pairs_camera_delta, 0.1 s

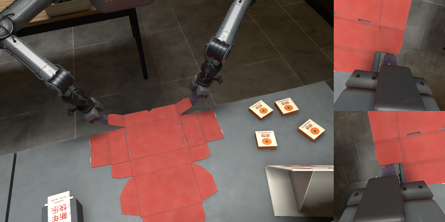R -269 44 1250, 46 49 74, 22 75 -62, 0. L 116 -41 1281, -31 66 69, -22 -75 62, 0. Base. Camera 1861, -8 -63 -78

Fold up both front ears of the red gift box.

R: position x=+21 y=-18 z=-16 rotation rx=-2.0 ry=-6.7 rz=+5.6 grip=+1 | L: position x=-24 y=-9 z=-19 rotation rx=+2.1 ry=+7.0 rz=-5.2 grip=+1
